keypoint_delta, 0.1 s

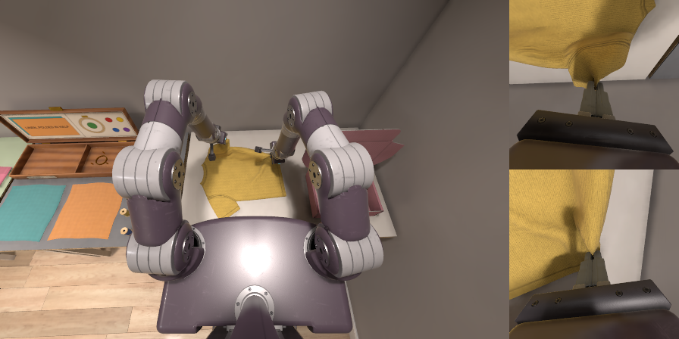R 89 812 508, -10 90 43, -10 -44 89, 4. L -163 745 555, 2 86 51, -98 -9 20, 4. Base. Head 0 62. Camera 1643, 0 88 47, 100 0 0

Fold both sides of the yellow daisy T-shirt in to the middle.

R499503514501497510502500501 L500500500504500500495500501 B500500500
